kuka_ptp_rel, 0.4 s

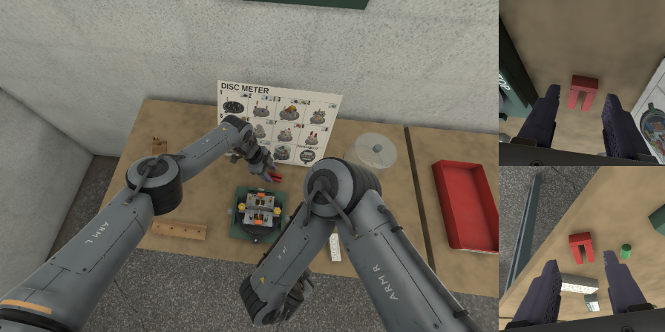R joints 80 -18 -147 120 -79 -30 -77, 233 -156 65, 35 -36 -87, 71 70 -1, 46. L joints 63 -1 -94 31 -55 18 20, 552 -33 34, -10 -49 -86, 98 -19 0, 46. Torso joints 546. Base. Head 7 66. Camera 219 7 836, 40 5 -91, 12 -99 0

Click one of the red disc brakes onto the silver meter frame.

L: PTP_REL {A1 -0.88, A2 -5.73, A3 -5.24, A4 -9.34, A5 2.31, A6 5.82, A7 -0.10}
